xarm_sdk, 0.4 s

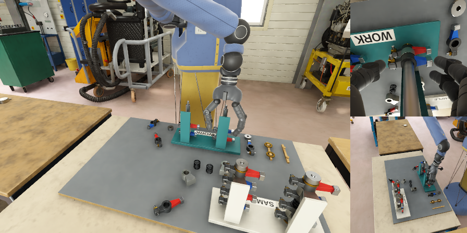R 724 -18 103, 24 -6 -97, 46 89 6, 87, tips 0 -55 177, 15 57 178, -15 53 178. Base. Camera 1341 -215 525, -86 0 -51, 1 100 -1
arm.set_servo_cartesian([724.1, -17.9, 103.2, 176.7, 13.9, 151.9])
arm.set_gripper_position(488)
arm.move_thumb(0.0, -55.0, 176.6)
arm.move_index(15.2, 57.1, 178.2)
arm.move_middle(-15.2, 52.6, 177.6)
base.move(0.0, 0.0, 0.0)

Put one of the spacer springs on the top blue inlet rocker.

arm.set_servo_cartesian([723.9, -18.3, 123.6, 176.7, 13.9, 151.9])
arm.set_gripper_position(484)
arm.move_thumb(0.0, -55.3, 176.6)
arm.move_index(15.2, 53.5, 178.3)
arm.move_middle(-15.2, 53.8, 177.7)
